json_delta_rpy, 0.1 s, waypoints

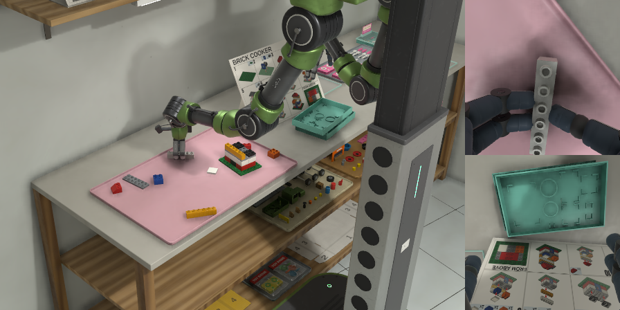R 464 -400 997, 0 0 -100, -9 100 0, 126, tips 0 -75 146, 12 74 147, -12 74 147. L 630 189 796, 0 0 -100, 66 -75 0, 10, tips 0 13 127, 12 -14 130, -12 -14 130. Base. Camera -833 1528 2034, 57 -63 -53, -74 -68 1

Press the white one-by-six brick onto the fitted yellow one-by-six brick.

{"right": {"position": {"x": -0.4, "y": -0.4, "z": 0.0}, "rotation": {"roll": 0.4, "pitch": -0.5, "yaw": -0.4}, "index": {"index_x": 0.0, "index_y": -0.1, "index_z": 0.0}, "middle": {"middle_x": 0.0, "middle_y": -0.1, "middle_z": 0.0}}, "left": {"position": {"x": -7.9, "y": -4.8, "z": 19.2}, "rotation": {"roll": 0.4, "pitch": 0.1, "yaw": -0.5}, "grip": 0.00, "thumb": {"thumb_x": 0.0, "thumb_y": -11.1, "thumb_z": -6.2}, "index": {"index_x": 0.0, "index_y": 9.3, "index_z": -4.9}, "middle": {"middle_x": 0.0, "middle_y": 9.6, "middle_z": -5.1}}, "base": {"forward": -0.7, "left": 0.5, "turn_left": 0.0}}
